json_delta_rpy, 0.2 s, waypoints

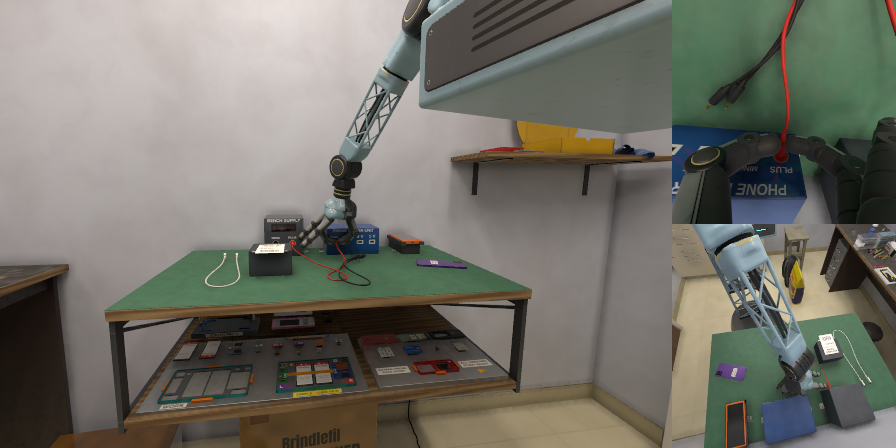R 912 12 869, 24 2 -97, 14 99 6, 4, tips 0 -16 158, 30 120 161, 0 11 161, -30 122 159. Camera -80 423 1076, 92 -38 -12, -38 -92 1

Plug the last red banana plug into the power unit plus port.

{"arm": {"position": {"x": 7.3, "y": -3.5, "z": -0.1}, "rotation": {"roll": -0.1, "pitch": -0.3, "yaw": -0.7}, "grip": 0.00, "thumb": {"thumb_x": 0.0, "thumb_y": 4.9, "thumb_z": -2.8}, "index": {"index_x": 0.0, "index_y": 2.8, "index_z": -2.8}, "middle": {"middle_x": 0.0, "middle_y": -6.7, "middle_z": -3.9}, "ring": {"ring_x": 0.0, "ring_y": 6.2, "ring_z": -5.9}}}
